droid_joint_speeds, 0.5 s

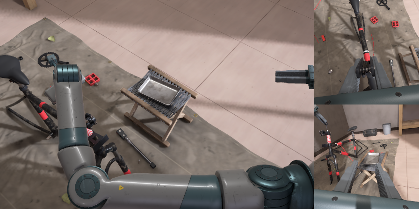R joints 25 23 -13 101 -94 66 -28, 649 -87 586, 33 91 -26, 85 -41 -33, 45. L joints 58 87 -48 82 73 -74 35, 553 801 689, 41 28 -87, 64 -77 6, 28. Torso joints 343. Camera -166 537 1596, 58 -7 -81, -11 -99 1

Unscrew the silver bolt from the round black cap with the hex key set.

[0.00, 0.00, 0.00, 0.01, 0.00, 0.00, 0.01, 0.65, 0.39, -0.48, -0.21, -0.26, -0.72, -0.86, 0.78, 1.00, -0.002]
